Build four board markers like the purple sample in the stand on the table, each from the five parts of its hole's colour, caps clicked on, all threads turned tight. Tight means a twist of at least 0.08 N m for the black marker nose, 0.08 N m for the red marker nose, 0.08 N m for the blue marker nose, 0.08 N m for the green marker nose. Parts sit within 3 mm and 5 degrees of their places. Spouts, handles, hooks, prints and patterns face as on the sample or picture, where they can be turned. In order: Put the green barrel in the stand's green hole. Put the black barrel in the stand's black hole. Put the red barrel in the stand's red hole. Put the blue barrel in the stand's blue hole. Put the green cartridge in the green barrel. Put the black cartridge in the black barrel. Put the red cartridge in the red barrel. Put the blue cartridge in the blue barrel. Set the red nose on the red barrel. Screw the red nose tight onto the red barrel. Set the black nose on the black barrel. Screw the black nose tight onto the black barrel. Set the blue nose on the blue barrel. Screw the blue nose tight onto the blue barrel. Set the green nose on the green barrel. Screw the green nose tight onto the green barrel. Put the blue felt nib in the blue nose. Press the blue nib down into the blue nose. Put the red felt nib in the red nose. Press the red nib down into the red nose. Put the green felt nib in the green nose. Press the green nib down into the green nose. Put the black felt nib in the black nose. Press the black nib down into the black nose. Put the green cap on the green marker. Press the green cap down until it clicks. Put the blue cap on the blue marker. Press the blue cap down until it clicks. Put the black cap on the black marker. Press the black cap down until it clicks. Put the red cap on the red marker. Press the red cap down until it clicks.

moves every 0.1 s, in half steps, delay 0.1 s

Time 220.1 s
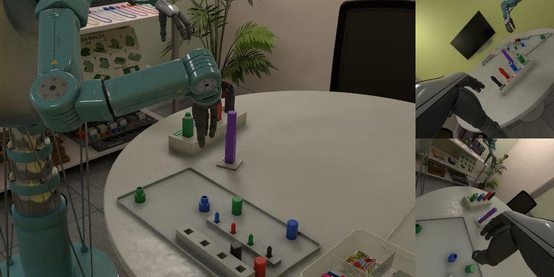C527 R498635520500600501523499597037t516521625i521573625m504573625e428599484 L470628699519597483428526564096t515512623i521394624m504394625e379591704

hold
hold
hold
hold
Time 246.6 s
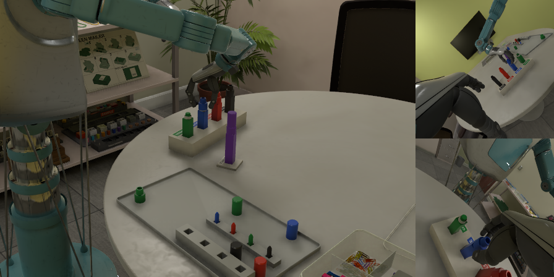C527 R496655619499600501400499507036t515521625i521572625m504572625e489584566 L470628701519597483428526564096t515512623i521394624m504394625e379591704

R503500499499390497500e475488588
R503500499499390497500
R503500499499406497500
R502500501499426497500
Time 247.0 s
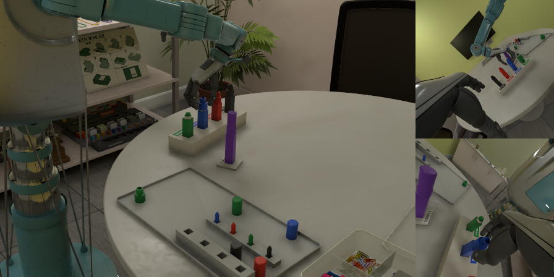C527 R496655619499600501426500433036t515521625i521572625m504572625e485582581 L470628701519597482428526564096t515512623i521394624m504394625e379590704

R502500501499456497500
hold
hold
R500500500500504500500t500503500i500499500m500498500
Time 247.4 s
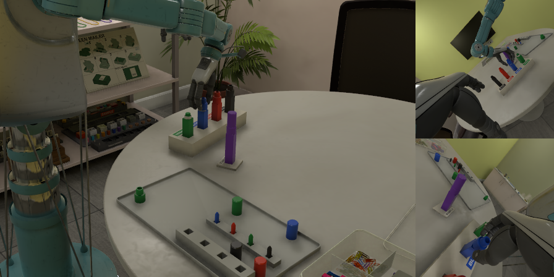C527 R497655619500600500446500416036t515521625i521572625m504572625e484581582 L470628701519597482428526564096t515512623i521394624m504394625e379590704

R500500500500510500500t500506500i500496500m500495500
R501500498500522500500t500506500i500496500m500495500
R501500498500536500500t500505500i500496500m500495500
R500502500500558500500t500505500i500496500m500494500e507502485
